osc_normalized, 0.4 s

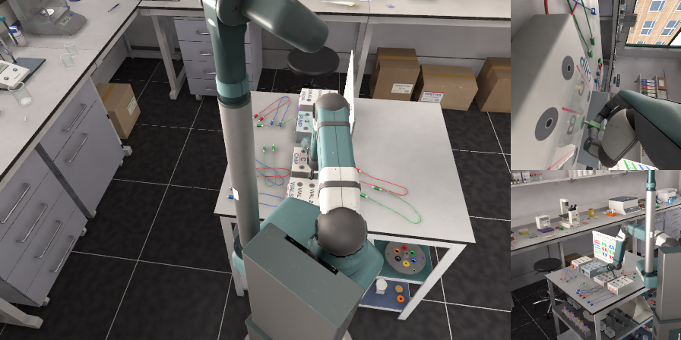R 582 386 58, 78 -4 -62, 14 98 11, 1, tips 19 35 106, 18 56 108, 6 46 62. Base. Camera -366 -159 1173, 46 45 -76, 66 -75 -5

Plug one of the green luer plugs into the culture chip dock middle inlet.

[-0.068, -0.005, -0.008, -0.005, -0.005, 0.016, 1.00, 0.000, 0.000, 0.000, 0.000, 0.000, 0.000, 0.000, 0.000, 0.000, 0.000, 0.000, 0.000]
